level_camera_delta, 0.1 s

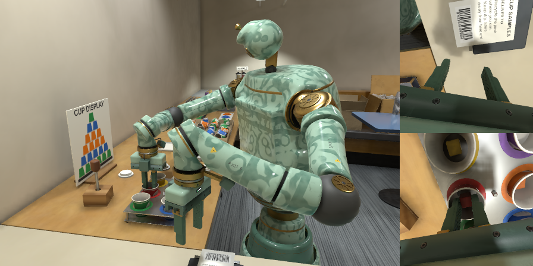R -176 455 901, 0 100 -1, 98 0 -19, 19. L -25 385 552, -1 100 0, -53 0 -85, 57. Base. Camera 518, 0 28 96, 100 1 0

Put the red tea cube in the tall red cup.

R500501500500500500510 L500500500 B500500500
